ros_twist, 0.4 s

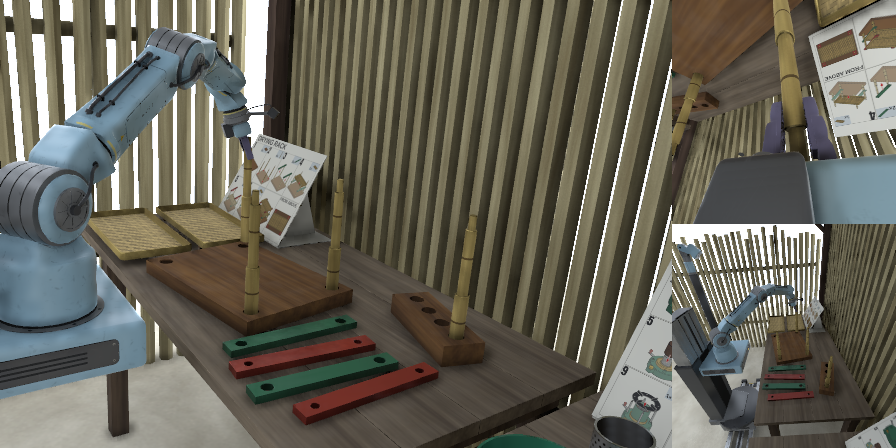R 622 422 1027, 33 -9 -94, 24 97 -1, 19. Base. Camera -93 -967 1308, 56 78 -28, 82 -57 8

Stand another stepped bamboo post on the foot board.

twist: {linear: {x: 0.000, y: 0.000, z: -0.007}, angular: {x: 0.00, y: 0.00, z: 0.00}}
gripper: {position: 0.000}
cmd_vel: {linear: {x: 0.000, y: 0.000}, angular: {z: 0.000}}
